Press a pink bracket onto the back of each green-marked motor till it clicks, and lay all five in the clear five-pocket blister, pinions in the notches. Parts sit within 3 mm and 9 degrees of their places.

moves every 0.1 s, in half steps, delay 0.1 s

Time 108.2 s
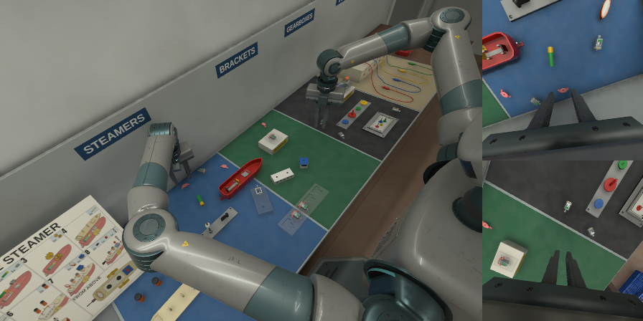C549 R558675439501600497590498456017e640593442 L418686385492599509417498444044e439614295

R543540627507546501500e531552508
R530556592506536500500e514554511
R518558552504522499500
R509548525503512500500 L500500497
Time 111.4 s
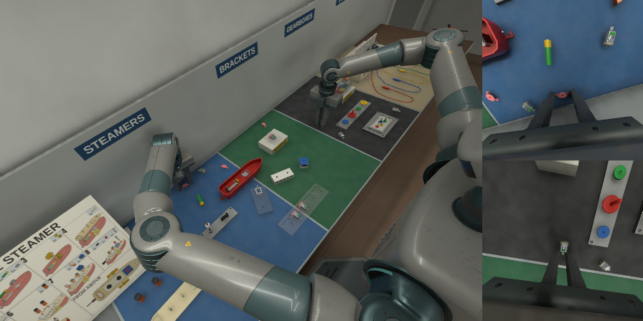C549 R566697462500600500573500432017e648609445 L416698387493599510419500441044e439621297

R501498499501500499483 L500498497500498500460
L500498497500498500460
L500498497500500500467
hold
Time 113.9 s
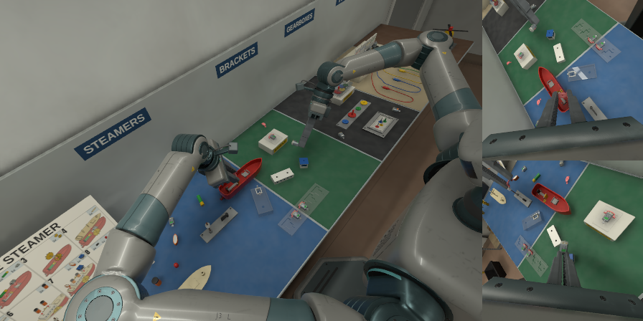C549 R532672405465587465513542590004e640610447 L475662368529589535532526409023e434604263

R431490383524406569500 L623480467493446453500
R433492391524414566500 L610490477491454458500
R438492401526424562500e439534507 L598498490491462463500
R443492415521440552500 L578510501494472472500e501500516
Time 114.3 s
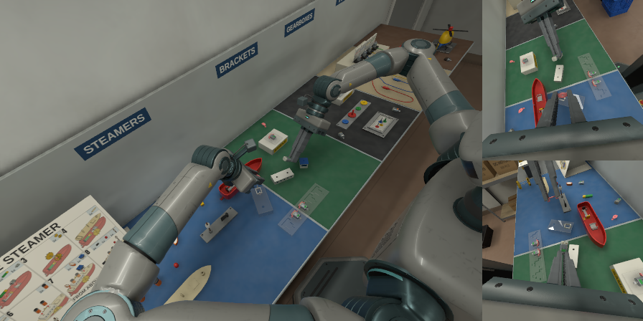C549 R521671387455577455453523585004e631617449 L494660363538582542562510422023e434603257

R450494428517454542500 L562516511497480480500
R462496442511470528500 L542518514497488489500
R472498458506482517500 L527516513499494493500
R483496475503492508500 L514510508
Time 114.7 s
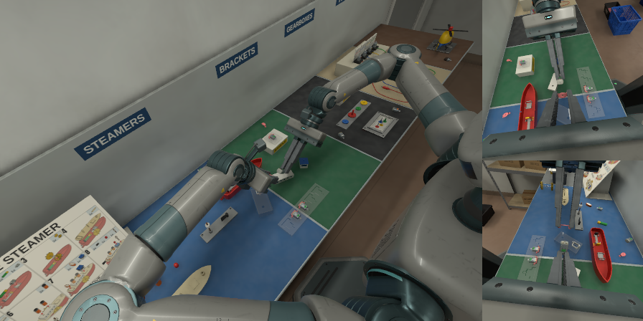C549 R513671376451571450430502572004e622620450 L503662365542579544571501430023e435603260

hold
hold
hold
hold
hold
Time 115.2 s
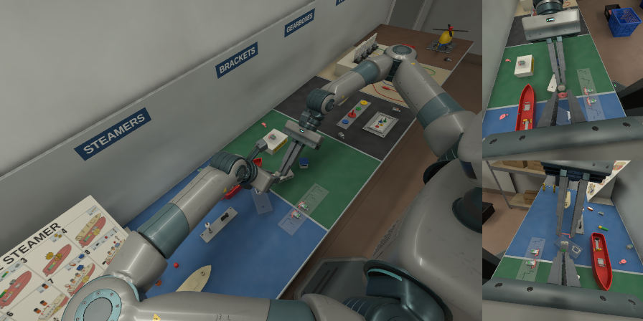C549 R511670373450570449429500570004e619620450 L504663366543579544572500430023e434603262

hold
R503500500
hold
L501498501
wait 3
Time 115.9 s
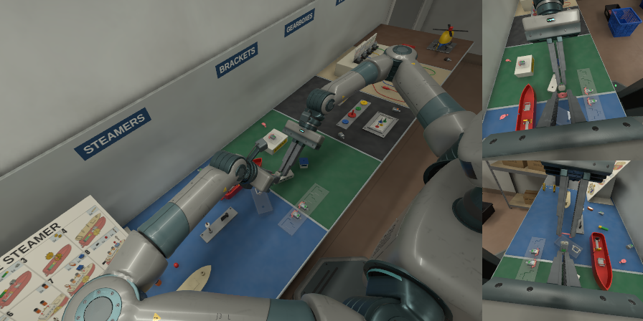C549 R511670374450570449429500570004e619621450 L504663366543579544572500430023e434603262

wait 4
L506502500501502501500
L508506503
L511510506
L510510507
L508508506
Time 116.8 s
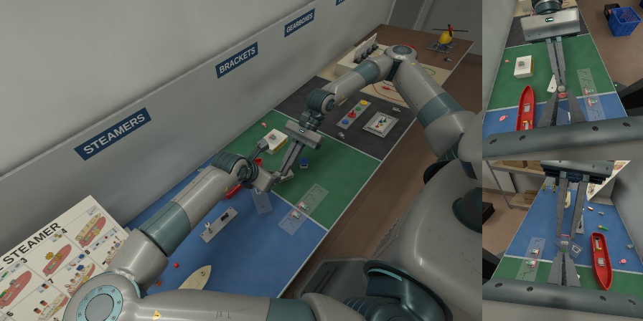C549 R511670374450570449429500570004e619621450 L505664367543579544571501430023e434604263

hold
R501498499 L506500503
L506496503
L508496506
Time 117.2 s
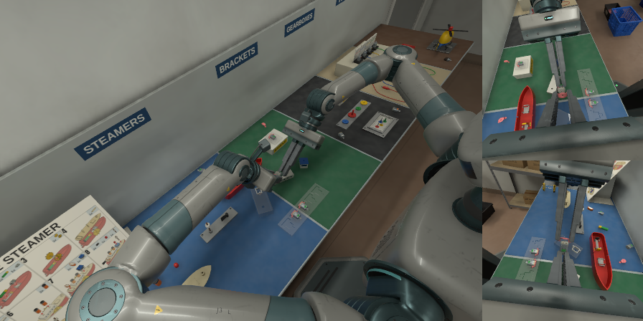C549 R511670374450570449429500570004e619621450 L506665368543579544571501430023e435604265

L507496507
L508496506
L507494504
L507494504
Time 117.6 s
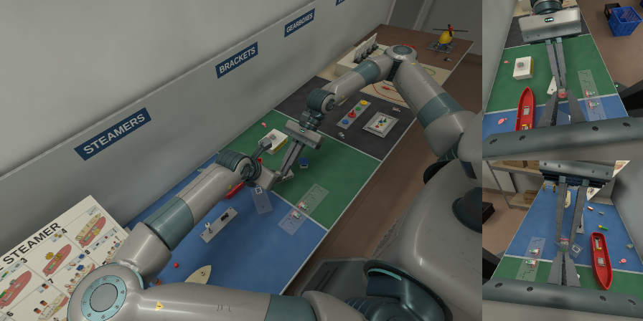C549 R512671374450570449429500570004e619621450 L507665369543579544571501430023e435603266

hold
L506496503
L507496501
L506498500
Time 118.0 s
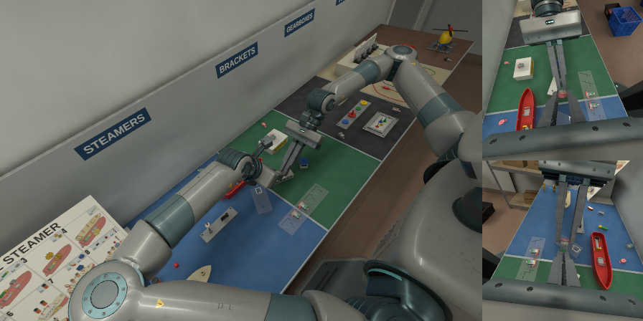C549 R512671374450571449429500570004e619621450 L507664369543579544571501430023e435603267

L503500497
L500504497
L500506497
R496494496 L504510501
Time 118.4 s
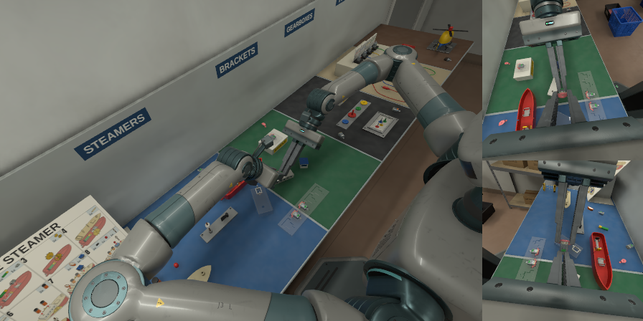C549 R512671374451570449428500570004e619621450 L508664369543579545571501430023e435603267

R494488492 L510512507
R490480487 L516516510
R486474483 L518520513
R482470479 L520524514500502500500
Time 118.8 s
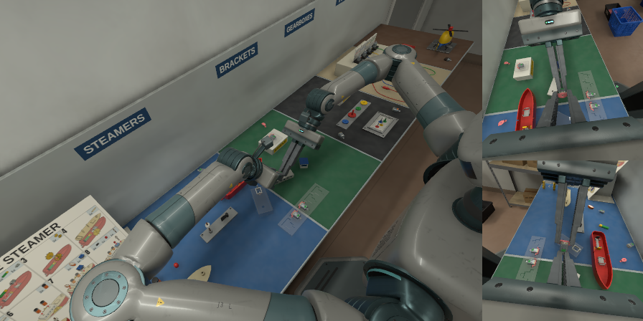C549 R512671374452572450429501570004e618620449 L508665370543579544571501430023e435603268

R479466476 L521526516
R479466476496498510500 L521528516
L521526516
R486474480 L518518510
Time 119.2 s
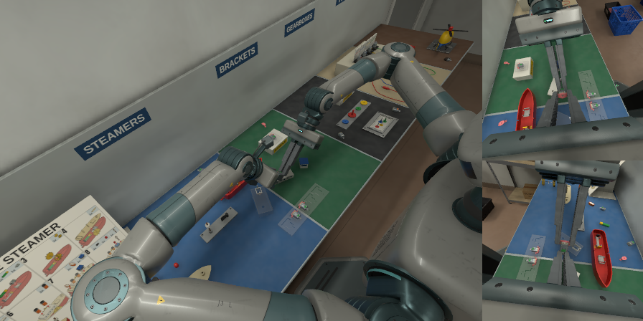C549 R512671374454575453429501570004e616618449 L508665370542579544571501429023e435603268

R491484486492500514500 L513510504
R497492492 L508502500e500498506
R501498499 L504498496
R503500500 L503498497
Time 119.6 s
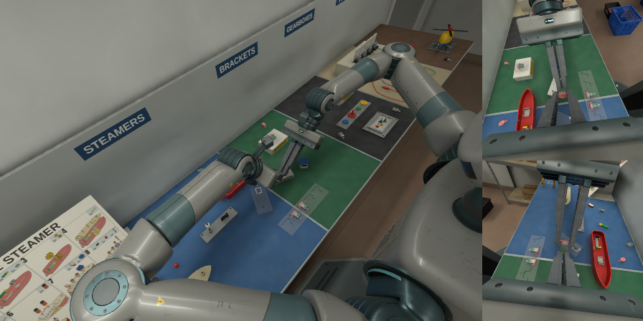C549 R511670374452573452429499570004e617619449 L508665370543579544571501429023e435603268

hold
hold
hold
hold
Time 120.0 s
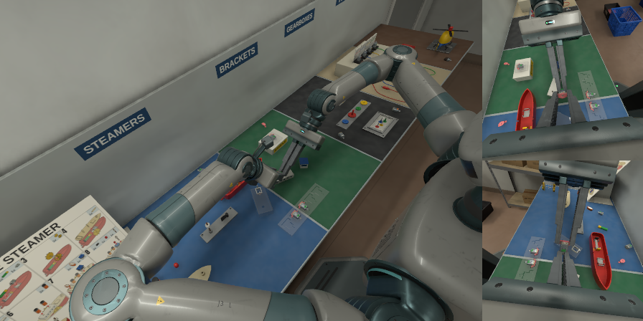C549 R511671374450571450429499570004e619621450 L508665370543579544570501429023e435603268

L501496496500500500513
hold
hold
hold
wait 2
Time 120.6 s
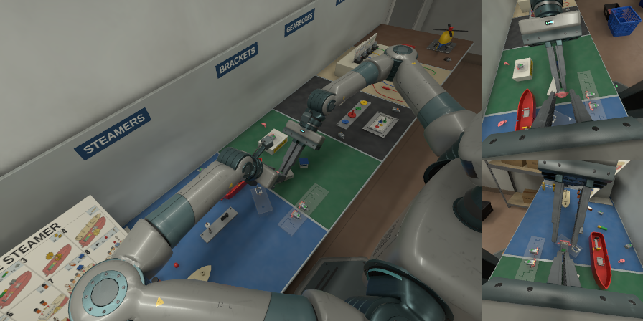C549 R512671374450571450429499570004e619621450 L508665369543579544570501429036e435603267

L490490490
R503498497500502500500 L476480479497496500500
R503500489500506494500 L442472462487486501500
R504502479499514487500 L408470448476476501481
R506504463496528470500 L370480444465464501500e506476438
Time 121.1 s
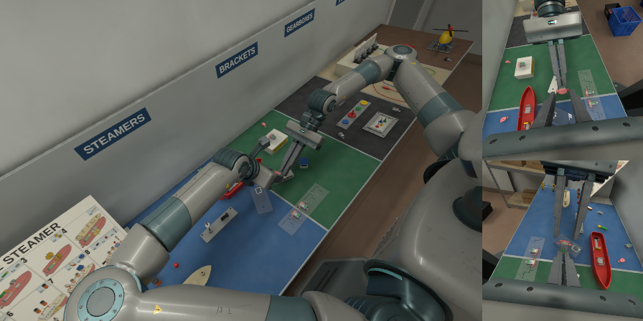C549 R512671374449571451430499571004e619620450 L504663367542580544572500431036e435602263

R507506448493542456500 L344492444456454501500e507476448
R510506436493554445500 L336504449455450503500e507476465
R511508429494564441500 L340510454458450506500e507478479
R514508426497572441500 L343512459460450509500
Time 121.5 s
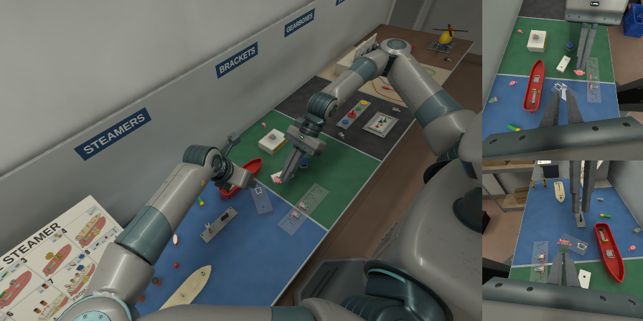C549 R513672367456579457446514583004e609612448 L482661359533588534585488450017e436599254

R515508422500578441500e358398435 L340516459462448510500
R517508421503584441500e351396417 L333516458462446513500
R518512417506592441500e346396397 L325518455462442516500
R518518417510596445500e346406380 L322516455463440517500
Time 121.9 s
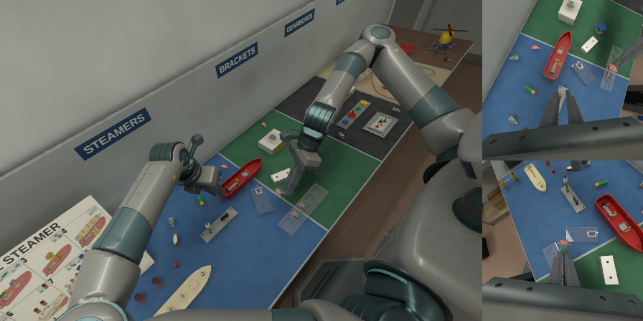C549 R514673355470591472491526596004e587596439 L456663352522595522596483478017e436596252

R517526421515598450500e353420370 L327514458466442520500
R517532429518592456500e367438370 L342512461469446520500
R517540443520580466500 L366510468475454520500
R514548458516562476500 L392508475480464517500
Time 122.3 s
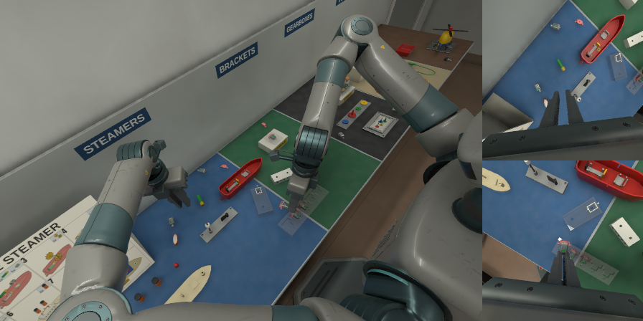C549 R517677342488599490547514587004e563582418 L428666345509599508599490512017e437594256

R511560472510540487500 L425506482489474514500
R506564483 L452504489493484510500
R506556492501508499500 L476500496
R504542496 L490498499
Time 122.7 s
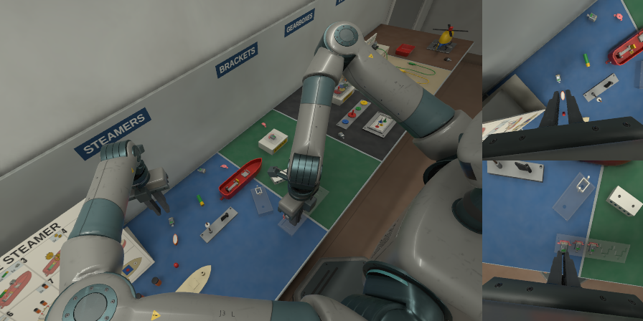C549 R518686336498600500570502571004e550581406 L414667341501600501596499530017e437593259

hold
hold
hold
hold
